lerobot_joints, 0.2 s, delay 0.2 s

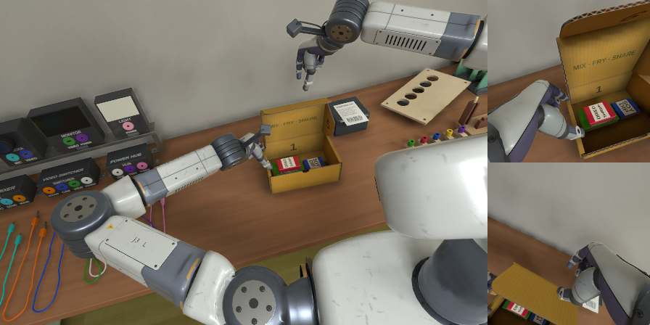R joints 116 10 -97 72 91 -66 60, 632 77 295, -3 21 -98, 99 17 0, 26, tips 15 19 125, 15 75 126, 6 43 74, -10 41 66, -21 39 60. L joints 101 67 -109 122 56 -45 91, 543 202 99, 10 -46 -88, -98 -19 -2, 42, tips 18 -10 127, 16 -90 128, 6 -45 63, -10 -43 56, -22 -42 51. Torso joints 589. Base. Camera -57 184 736, 68 10 -73, -1 -99 -14
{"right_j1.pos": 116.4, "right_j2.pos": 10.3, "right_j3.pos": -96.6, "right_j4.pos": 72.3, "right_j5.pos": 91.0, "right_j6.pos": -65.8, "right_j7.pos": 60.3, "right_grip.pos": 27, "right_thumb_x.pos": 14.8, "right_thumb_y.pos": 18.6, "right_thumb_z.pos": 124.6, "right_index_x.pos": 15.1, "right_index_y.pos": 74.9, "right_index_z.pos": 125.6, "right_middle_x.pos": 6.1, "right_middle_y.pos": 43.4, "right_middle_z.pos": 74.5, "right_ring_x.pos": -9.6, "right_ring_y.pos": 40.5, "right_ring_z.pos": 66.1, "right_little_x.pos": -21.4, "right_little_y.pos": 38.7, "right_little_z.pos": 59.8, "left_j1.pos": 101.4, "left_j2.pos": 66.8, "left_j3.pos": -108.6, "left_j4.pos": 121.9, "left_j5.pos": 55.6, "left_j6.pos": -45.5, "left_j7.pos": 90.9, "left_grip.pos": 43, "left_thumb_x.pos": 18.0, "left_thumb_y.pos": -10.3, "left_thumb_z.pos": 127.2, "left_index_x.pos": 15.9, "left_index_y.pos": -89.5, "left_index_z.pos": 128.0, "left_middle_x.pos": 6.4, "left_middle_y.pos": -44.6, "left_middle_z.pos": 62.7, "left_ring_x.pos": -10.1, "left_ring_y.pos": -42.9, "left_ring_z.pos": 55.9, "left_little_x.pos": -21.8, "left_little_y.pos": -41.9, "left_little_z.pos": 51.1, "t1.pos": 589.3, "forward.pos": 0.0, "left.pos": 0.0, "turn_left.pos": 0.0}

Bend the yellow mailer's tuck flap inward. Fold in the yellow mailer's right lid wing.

{"right_j1.pos": 116.4, "right_j2.pos": 10.2, "right_j3.pos": -96.6, "right_j4.pos": 72.1, "right_j5.pos": 91.0, "right_j6.pos": -65.8, "right_j7.pos": 60.2, "right_grip.pos": 26, "right_thumb_x.pos": 15.2, "right_thumb_y.pos": 19.6, "right_thumb_z.pos": 124.1, "right_index_x.pos": 15.0, "right_index_y.pos": 74.9, "right_index_z.pos": 125.6, "right_middle_x.pos": 6.1, "right_middle_y.pos": 43.5, "right_middle_z.pos": 74.8, "right_ring_x.pos": -9.7, "right_ring_y.pos": 40.7, "right_ring_z.pos": 66.1, "right_little_x.pos": -21.2, "right_little_y.pos": 38.6, "right_little_z.pos": 59.8, "left_j1.pos": 101.9, "left_j2.pos": 66.6, "left_j3.pos": -108.6, "left_j4.pos": 120.5, "left_j5.pos": 60.8, "left_j6.pos": -44.4, "left_j7.pos": 85.2, "left_grip.pos": 38, "left_thumb_x.pos": 15.8, "left_thumb_y.pos": -11.2, "left_thumb_z.pos": 127.2, "left_index_x.pos": 15.6, "left_index_y.pos": -83.4, "left_index_z.pos": 128.6, "left_middle_x.pos": 6.5, "left_middle_y.pos": -44.3, "left_middle_z.pos": 63.3, "left_ring_x.pos": -10.4, "left_ring_y.pos": -42.5, "left_ring_z.pos": 56.1, "left_little_x.pos": -21.1, "left_little_y.pos": -41.0, "left_little_z.pos": 51.7, "t1.pos": 589.4, "forward.pos": 0.1, "left.pos": 0.0, "turn_left.pos": 0.0}
